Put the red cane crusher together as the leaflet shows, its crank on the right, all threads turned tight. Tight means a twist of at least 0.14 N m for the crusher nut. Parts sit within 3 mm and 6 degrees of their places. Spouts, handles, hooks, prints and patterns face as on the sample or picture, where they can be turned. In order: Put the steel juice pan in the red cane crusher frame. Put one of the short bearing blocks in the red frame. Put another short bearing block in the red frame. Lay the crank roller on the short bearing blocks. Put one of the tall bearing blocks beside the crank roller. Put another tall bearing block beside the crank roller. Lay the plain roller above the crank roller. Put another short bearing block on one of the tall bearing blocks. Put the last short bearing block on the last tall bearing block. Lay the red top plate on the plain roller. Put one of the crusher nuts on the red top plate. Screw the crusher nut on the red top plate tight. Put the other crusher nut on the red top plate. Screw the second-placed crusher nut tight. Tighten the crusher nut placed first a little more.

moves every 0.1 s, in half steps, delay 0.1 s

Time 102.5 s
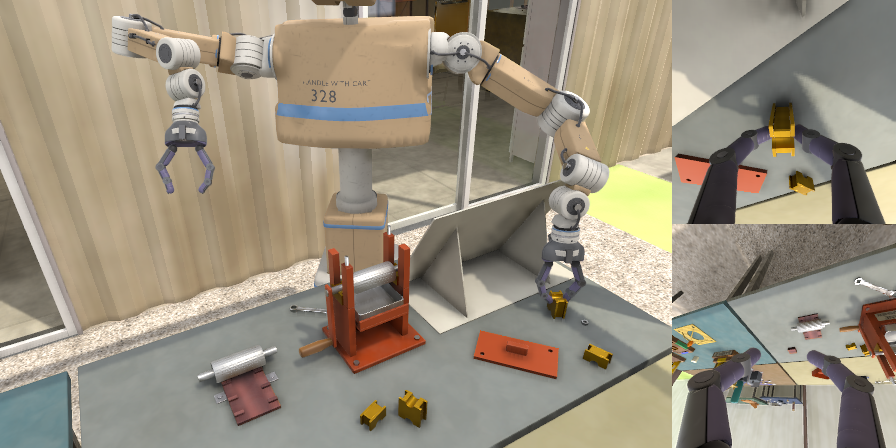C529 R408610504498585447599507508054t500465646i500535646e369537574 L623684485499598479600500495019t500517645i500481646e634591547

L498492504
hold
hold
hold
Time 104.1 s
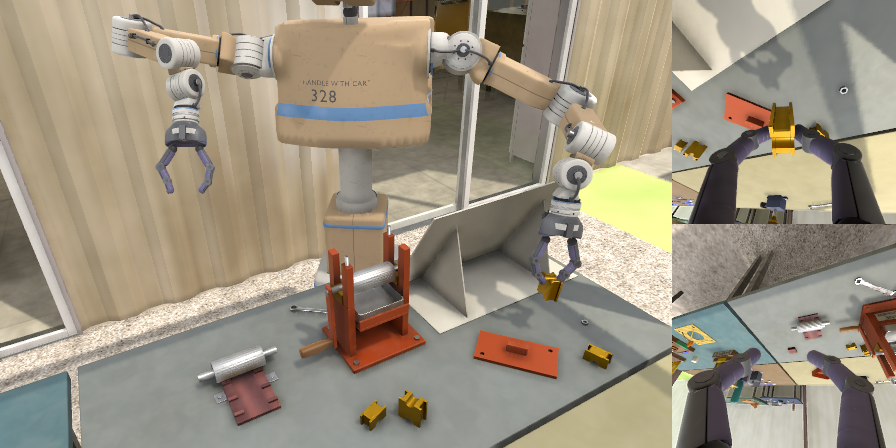C529 R408610504498585447599507508054t500465646i500535646e369537574 L607657470483593468598520503019t500517645i500481646e635585543

L432406463497490511500e483478450
L434414478503490501500e481464439
L444428493507490493500e477456437
L447434498510492489500e475436433
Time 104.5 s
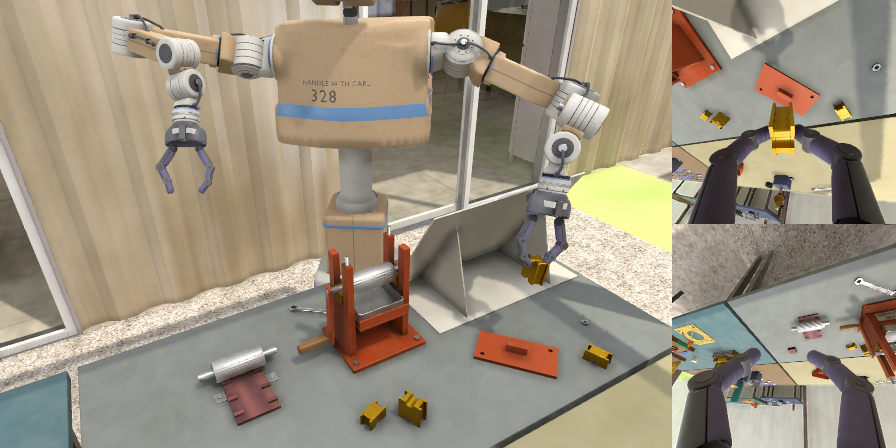C529 R408610504498585447599507508054t500465646i500535646e369537574 L594640464483593467597521511019t500517645i500481646e632579532

L449436501509492487500e472412433
L454440505509492485500e468396437
L455440507511492484500e455390436
L452436506513490483500e436390439
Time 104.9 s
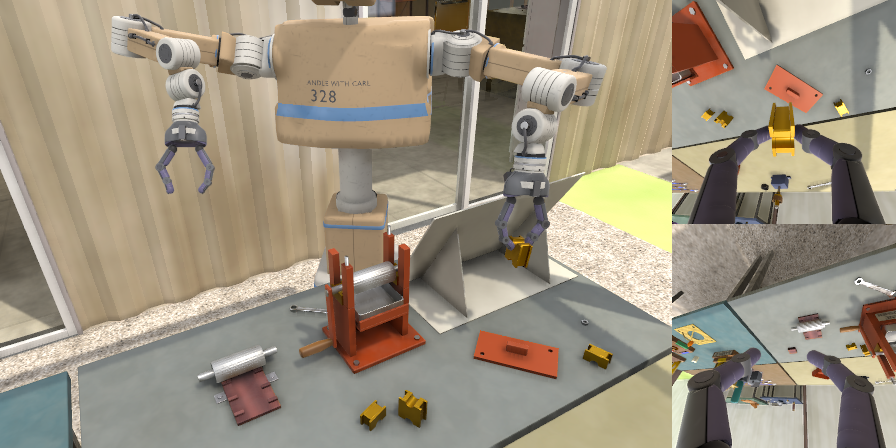C529 R408610504498585447599507508054t500465646i500535646e369537574 L584629465495596474598510518019t500517645i500481646e625559519

L438422506513488480500e407374438
L421412505513486480500e378366444
L408412503509484487500e373376464
L397424501503486498500e387400486
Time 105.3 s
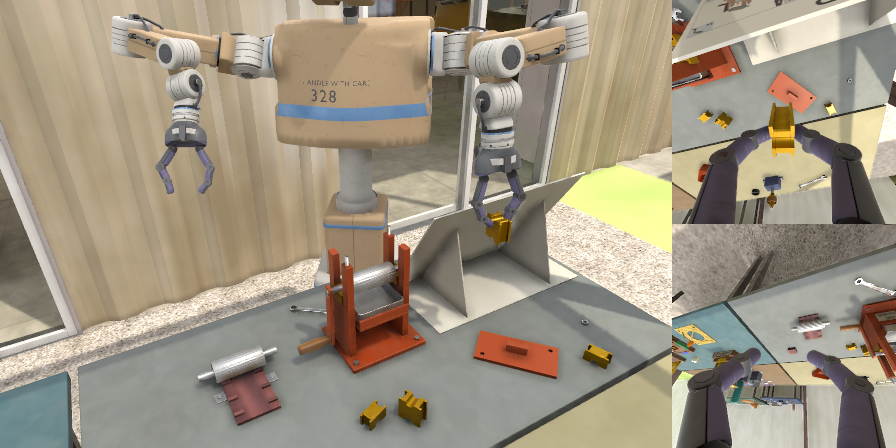C529 R408610504498585447599507508054t500465646i500535646e369537574 L569614466509598482596496528019t500516645i500481646e604534509

L393446499496488512500e415426499
L388464499492490521500e439458500
L389486511493490519500e440488490
L392508523496490509500e426506483
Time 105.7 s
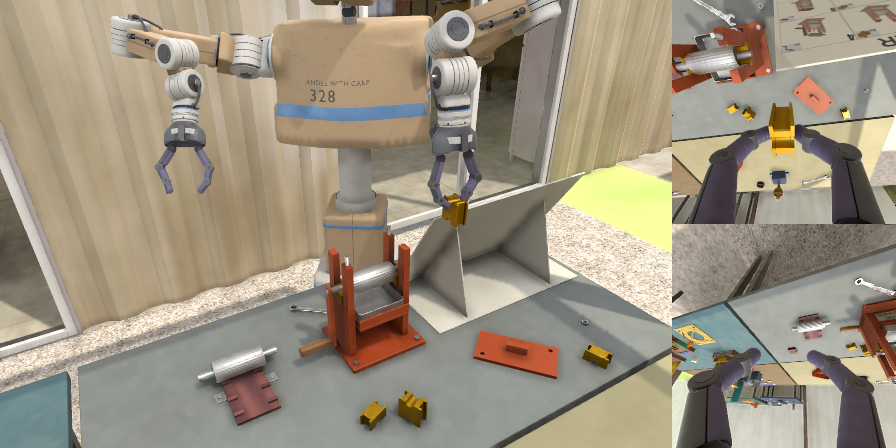C529 R408610504498585447599507508054t500465646i500535646e369537574 L546606466502598480593506536019t500516645i500481646e589523509

L396526537500488500500e401506484
L405534545502488492500e387504493
L428530540504490491500e402510498
L451522531502494492500e427514501
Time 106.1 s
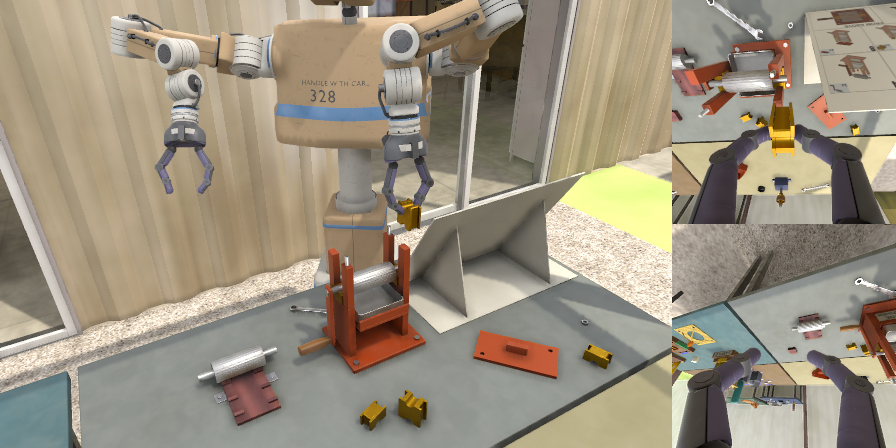C529 R407610504498585447599507508054t500465646i500535646e369537574 L527613473508598481590501543019t500516645i500481646e568525507

L478510518501496497500e462510500
hold
hold
hold
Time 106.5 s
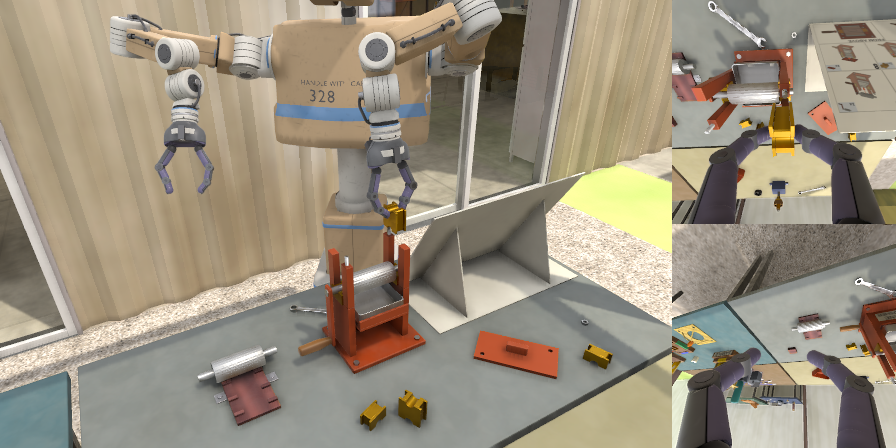C529 R408610504498585447599507508054t500465646i500535646e369537574 L524615475509598481589500545019t500516645i500481646e564526507

hold
hold
L504496502
hold
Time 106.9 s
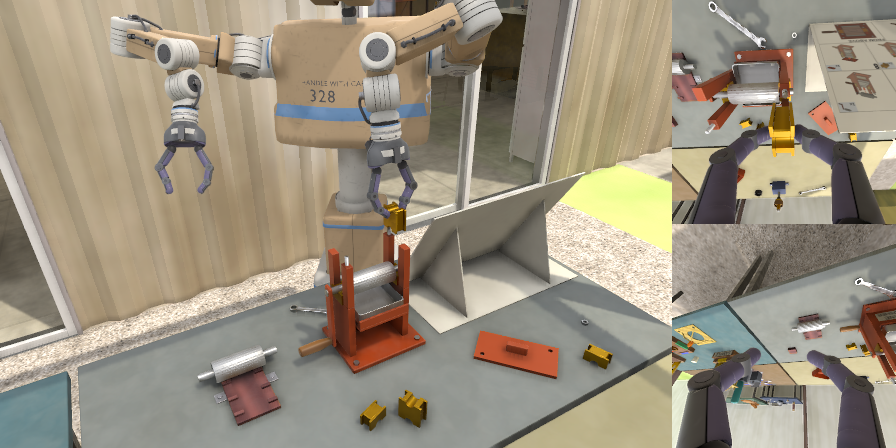C529 R407610504498585447599507508054t500465646i500535646e369537574 L523615475509598481589500545019t500516645i500481646e564526507

L507498503
hold
hold
hold
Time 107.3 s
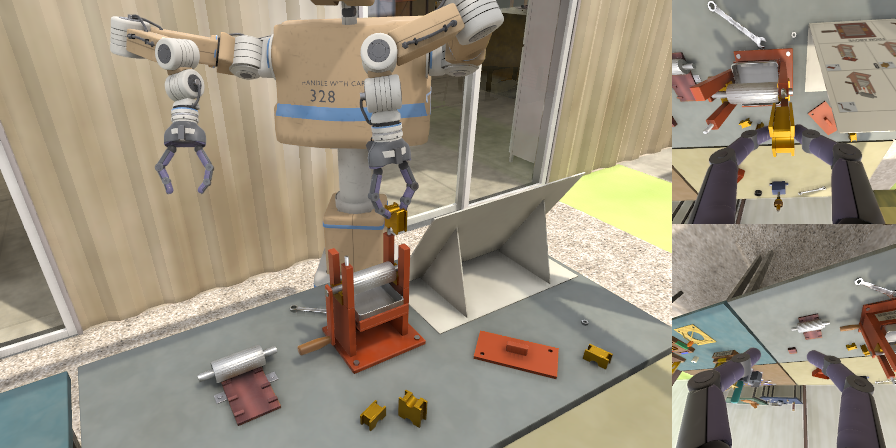C529 R408610504498585447599507508054t500465646i500535646e369537574 L524615475509598481589500545019t500516645i500481646e564526507

hold
hold
hold
L504500502
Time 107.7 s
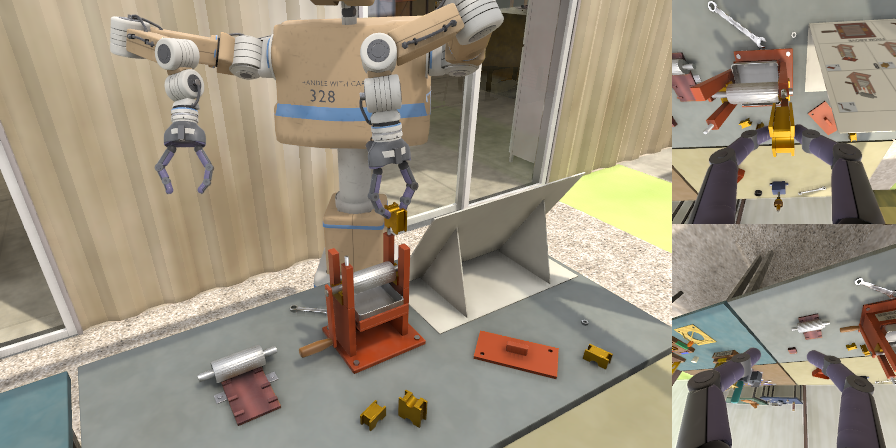C529 R408610504498585447599507508054t500465646i500535646e369537574 L524615475509598481589500545019t500516645i500481646e564526507

L505506504497502499500
L506516506496502500500
L505522504
L504522502
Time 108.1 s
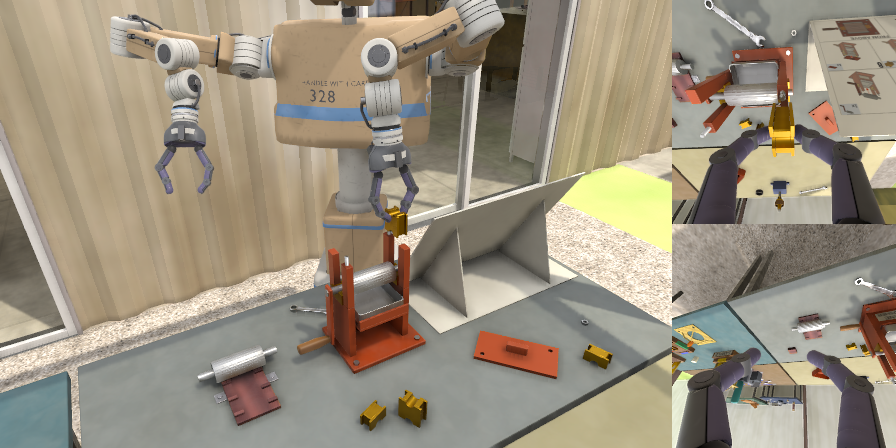C529 R408610504498585447599507508054t500465646i500535646e369537574 L524619476509597480590501544019t500516645i500481646e565528506

L504518502t500470483i500545470
L502512503
L502508503
L502504503
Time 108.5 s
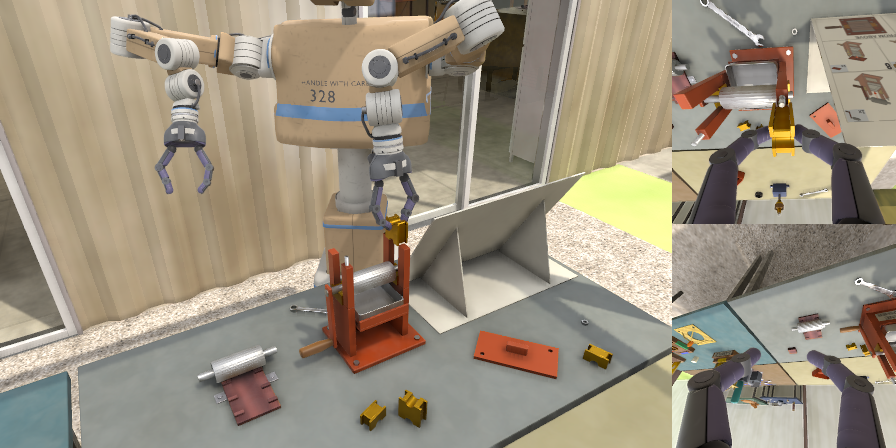C529 R408610504498585447599507508054t500465646i500535646e369537574 L524623475509597480590501544019t500517645i500481646e564530505

hold
L504498502
hold
hold
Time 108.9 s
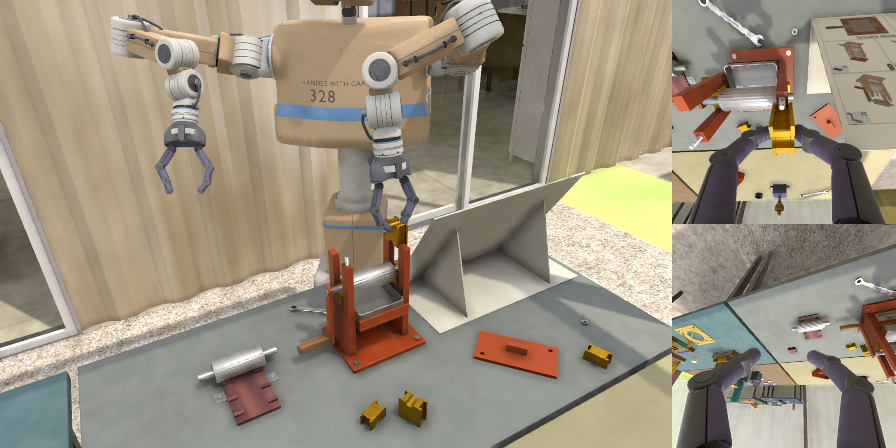C529 R408610504498585447599507508054t500465646i500535646e369537574 L525624476509598480590501544019t500517645i500481646e564531505

hold
hold
hold
hold
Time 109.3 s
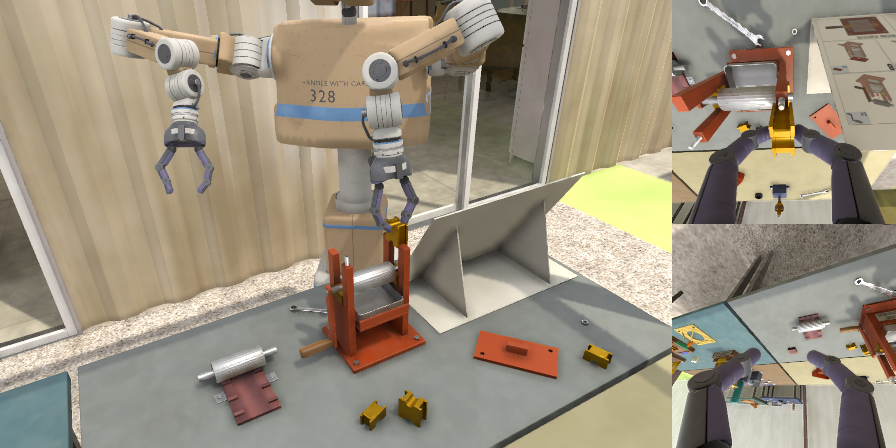C529 R408610504498585447599507508054t500465646i500535646e369537574 L525624476509598480590501544019t500517645i500481646e564531505

L502506503
L502518503
L502532503498498501500
L502540503
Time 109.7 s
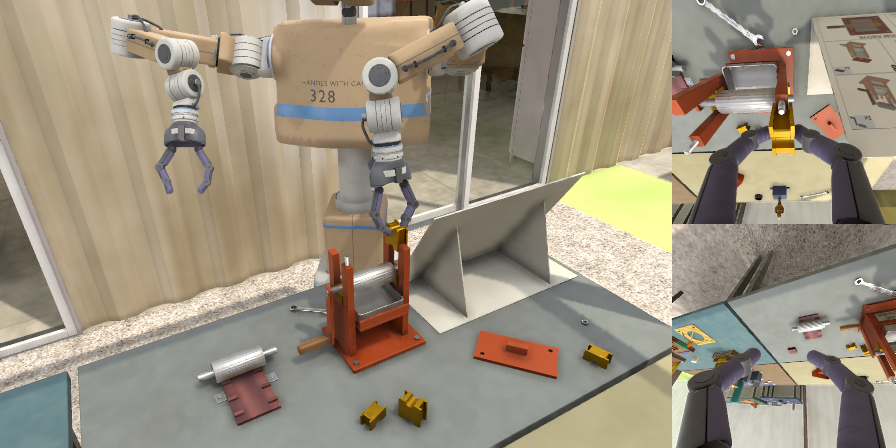C529 R408610504498585447599507508054t500465646i500535646e369537574 L524628476509597479590501544019t500517645i500481646e564534504

L501544502
L504544502
L502538503e490528495
L502528503e492516498
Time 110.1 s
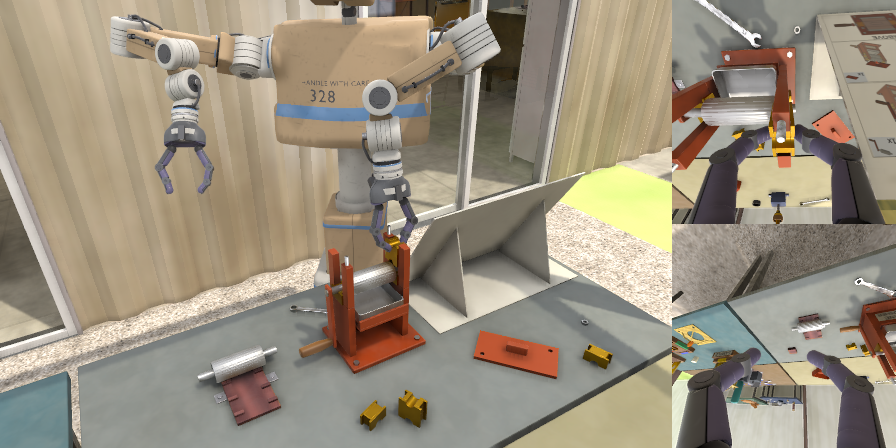C529 R408610504498585447599507508054t500465646i500535646e369537574 L524638476509597479589501545019t500517645i500481646e562540502

L502516503
L504506502
L504500502
hold
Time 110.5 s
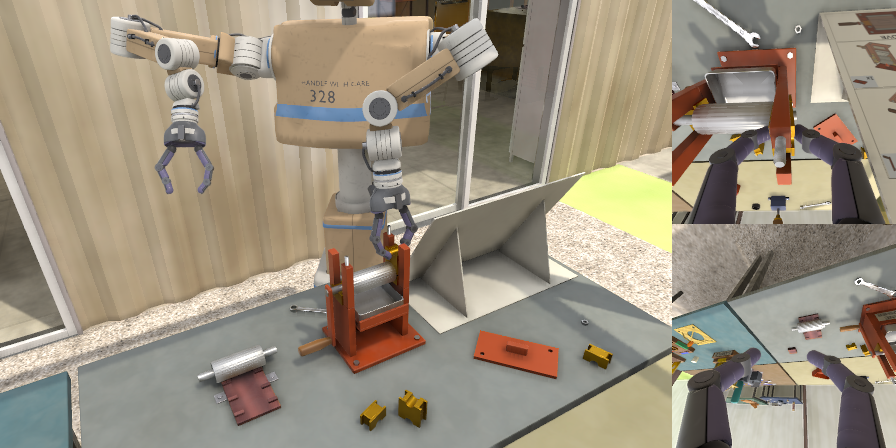C529 R407610504498585447599507508054t500465646i500535646e369537574 L525641476509597479589502545019t500517645i500481646e562542502

hold
hold
L501496502t500484493i500526488
Lt500500501i500501500
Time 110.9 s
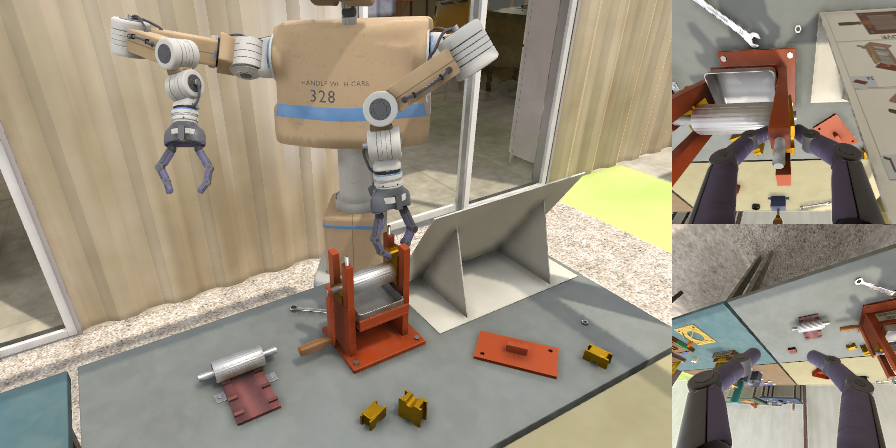C529 R408610504498585447599507508054t500465646i500535646e369537574 L524641476509597479589502545019t500517645i500481646e562542502

Lt500502500i500498500
Lt500503500i500496500
Lt500503499i500497500
hold
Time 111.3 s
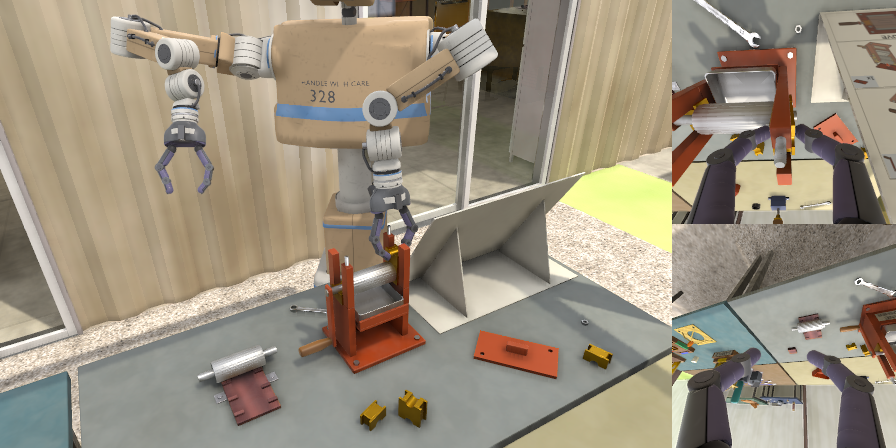C529 R408610504498585447599507508054t500465646i500535646e369537574 L524641476509597479589502545027t500521646i500478646e562542502

Lt500503500
Li500499500
L504492502t500502500i500499500
L504482502t500502500i500499500
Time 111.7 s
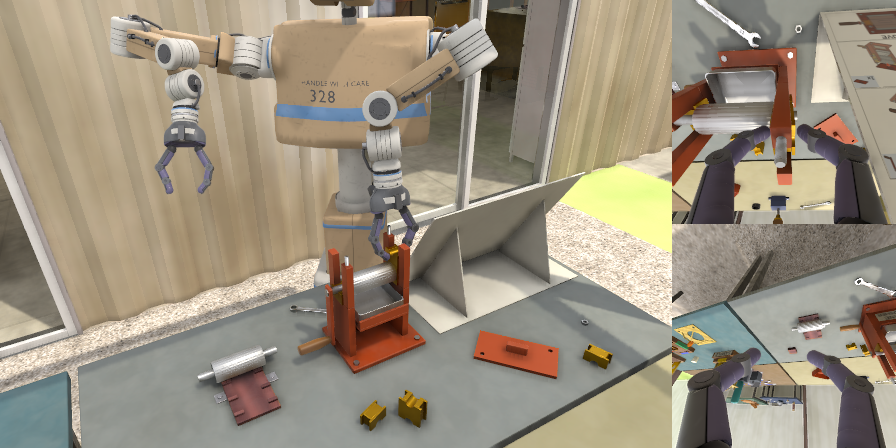C529 R408610504498585447599507508054t500465646i500535646e369537574 L524640476509597479589502545031t500524645i500476646e562542502

L504464502500502500500
L504444500500506500500i500499500
L511426491494512499500t500503500i500496500
L519410481491524496500
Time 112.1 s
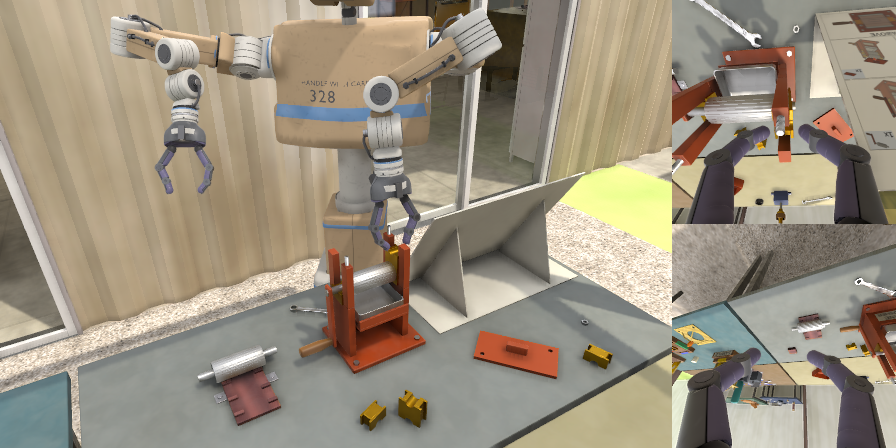C529 R407610504498585447599507508054t500465646i500535646e369537574 L525630474508597477591502541034t500526645i500475646e565535503

L535408480486536497500e549432521
L557416486485544498500
L582436498484550501500
L605454510483552503500
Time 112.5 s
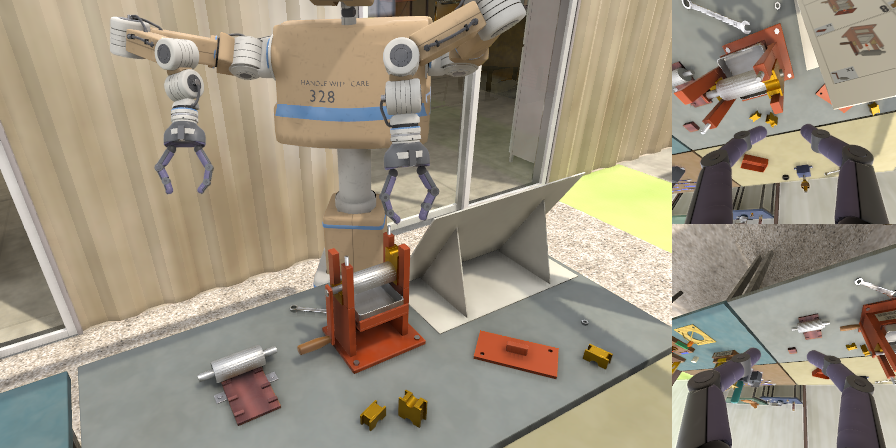C529 R407610504499585447599507508054t500465646i500535646e369537574 L535613471500594466599504511039t500528645i500472646e581522508

L619474517484552501500
L620492519485550495500
L619510513488548489500e637552553
L614526502493546481500e614572547
